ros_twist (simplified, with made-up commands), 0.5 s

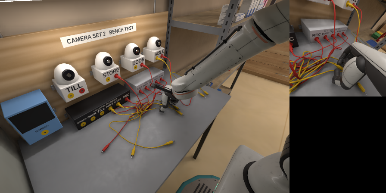R 582 -81 801, 23 14 -96, 52 -85 0, 6, tips 24 47 154, 25 87 157, 9 62 106, -14 57 94, -30 55 85. Base. Camera 240 401 1344, 55 -55 -63, -71 -71 0

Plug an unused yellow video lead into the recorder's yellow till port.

twist: {linear: {x: -0.008, y: -0.006, z: -0.001}, angular: {x: 0.00, y: 0.00, z: 0.00}}
gripper: {position: 0.000}
thumb: {thumb_x: 0.004, thumb_y: 0.020, thumb_z: -0.008}
index: {index_x: 0.006, index_y: -0.022, index_z: -0.009}
middle: {middle_x: 0.000, middle_y: -0.001, middle_z: -0.005}
ring: {ring_x: 0.000, ring_y: 0.001, ring_z: -0.005}
little: {little_x: 0.001, little_y: 0.001, little_z: -0.003}
cmd_vel: {linear: {x: 0.000, y: 0.000}, angular: {z: 0.000}}
